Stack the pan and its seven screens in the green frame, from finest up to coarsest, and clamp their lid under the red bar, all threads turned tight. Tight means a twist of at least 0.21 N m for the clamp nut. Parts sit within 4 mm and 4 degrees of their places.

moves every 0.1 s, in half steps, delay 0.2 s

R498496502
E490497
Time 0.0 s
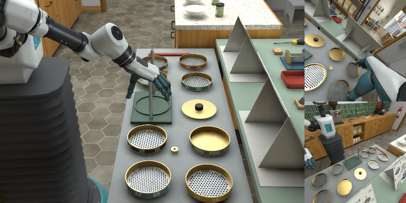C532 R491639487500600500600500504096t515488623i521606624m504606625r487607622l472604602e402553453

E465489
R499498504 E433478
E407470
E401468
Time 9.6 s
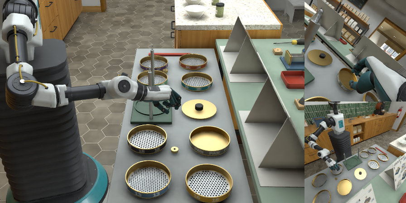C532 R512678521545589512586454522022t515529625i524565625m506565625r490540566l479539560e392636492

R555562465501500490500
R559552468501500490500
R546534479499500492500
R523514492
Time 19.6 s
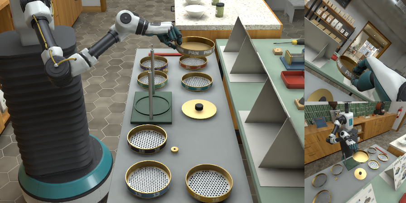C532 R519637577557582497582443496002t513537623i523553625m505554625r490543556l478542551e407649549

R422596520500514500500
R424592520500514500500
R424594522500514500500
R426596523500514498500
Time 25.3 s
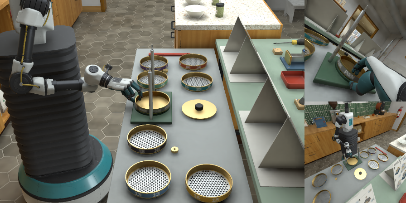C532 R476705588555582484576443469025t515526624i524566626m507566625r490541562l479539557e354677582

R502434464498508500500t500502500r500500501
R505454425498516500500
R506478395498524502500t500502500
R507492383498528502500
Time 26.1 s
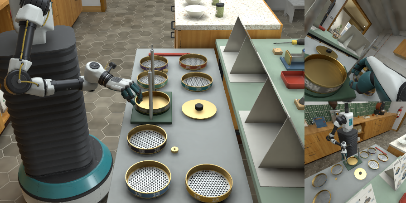C532 R477695563550583474571444456022t515528624i524565625m507565625r490540566l478539559e362662556

R506500379498530500500
R506500375498530502500
R506498377496528502500
R504498375496528502500
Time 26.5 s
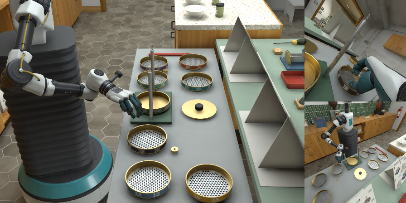C532 R478696539544583465562444445022t515528624i524565625m507565625r490540566l478539559e370646541

R504498377498528500500
R504498377498528500500
R504498377498528500500
R504498379498528502500
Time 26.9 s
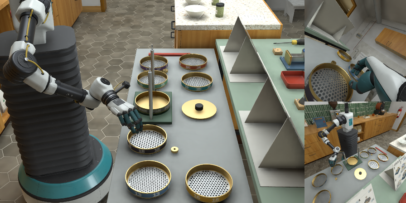C532 R478696514535583456551444435022t515528624i524565625m507565625r490540566l478539559e378635535

R503498407498522502500
R501498448498514500500
R498498480498506500500
hold
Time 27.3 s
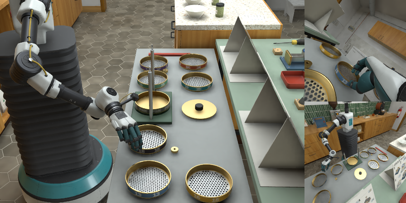C532 R479697491526583451540444427022t515528624i524565625m507565625r490540566l478539559e382638536

hold
hold
R505526489
R508556481500500498500
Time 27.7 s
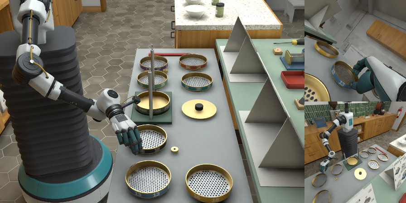C532 R479697488525582449538443427022t515528624i524565625m507565625r490540566l478539559e383640537

R507572485
R504558496
R500532502
R498512504
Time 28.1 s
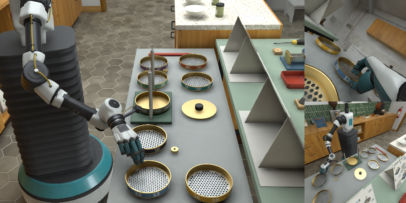C532 R480707485525582449537443426022t515528624i524565625m507565625r490540566l478539559e385651544

hold
Rt500505500i500496500m499495500
hold
Rt500504500i500496500m500495500
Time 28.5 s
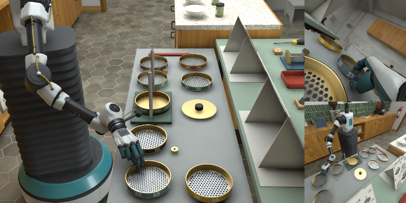C532 R480710486526582449537443427021t515529624i524565625m507565625r490540566l478539559e386655548

Rt500504500i500495500m500495500
Rt500504500m500495500
Rt500504500i500495500m500494500
Rt500504500i500495500m500497500
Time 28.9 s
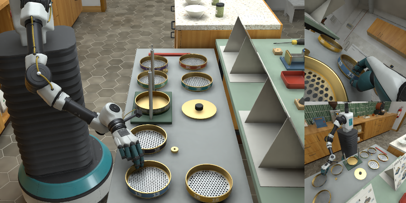C532 R480710485526582449537443427009t515535624i524559625m506558626r490540566l478539559e386655548

Rt499505500i500495500m500500499
Rt500504499i499498499m500496498
Rt501511496i498495498m499492497r500500498l500500499
Rt502518492i497491496m499489495r500500497l501500497
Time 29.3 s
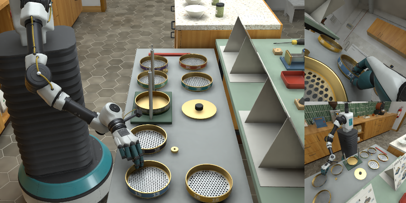C532 R480710486526582449537443427003t515538625i524556626m506556626r490540566l478539559e386655548

Rt502519492i498491496m499489495
Rt502519492i498490496m499489494r500500497l501501497
Rr500500497
Rr500500497l500500498
Rm500489495r500500497l500500498
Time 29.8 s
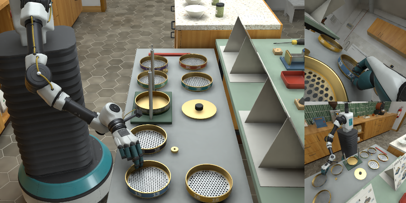C532 R480710486526582450537443426000t515539624i523555625m505555626r490540562l479540556e386655548

hold
Rr500501497l500501498
hold
hold
R498494502r499501499l500501499
